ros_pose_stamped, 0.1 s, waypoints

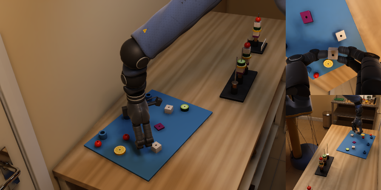R 539 -738 56, 1 0 -100, -19 98 0, 24, tips 0 -25 158, 15 21 160, -15 21 160. Base. Camera 545 177 897, -3 -81 -58, -99 9 -8
pose: {position: {x: 0.5393, y: -0.7383, z: 0.0562}, orientation: {x: -0.095, y: 0.996, z: -0.002, w: 0.004}}
gripper: {position: 0.0236}
thumb: {thumb_x: 0.0000, thumb_y: -0.0249, thumb_z: 0.1583}
index: {index_x: 0.0152, index_y: 0.0211, index_z: 0.1600}
middle: {middle_x: -0.0152, middle_y: 0.0211, middle_z: 0.1600}
base: {forward: 0.0000, left: 0.0000, turn_left: 0.000}

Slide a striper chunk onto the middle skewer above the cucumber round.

pose: {position: {x: 0.4967, y: -0.7646, z: 0.0862}, orientation: {x: -0.096, y: 0.995, z: -0.001, w: 0.001}}
gripper: {position: 0.0094}
thumb: {thumb_x: 0.0000, thumb_y: -0.0218, thumb_z: 0.1576}
index: {index_x: 0.0152, index_y: 0.0187, index_z: 0.1591}
middle: {middle_x: -0.0152, middle_y: 0.0187, middle_z: 0.1591}
base: {forward: 0.0000, left: 0.0004, turn_left: 0.001}
